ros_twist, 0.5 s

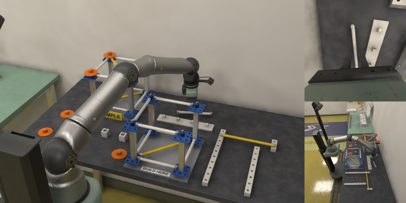R 722 -272 68, 14 -6 -99, -97 -23 -12, 24. Base. Camera -714 -633 1032, 78 31 -54, 36 -93 -2

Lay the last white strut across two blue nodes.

twist: {linear: {x: 0.011, y: -0.006, z: -0.078}, angular: {x: -0.02, y: -0.01, z: 0.01}}
gripper: {position: 0.024}
cmd_vel: {linear: {x: 0.000, y: 0.000}, angular: {z: 0.000}}
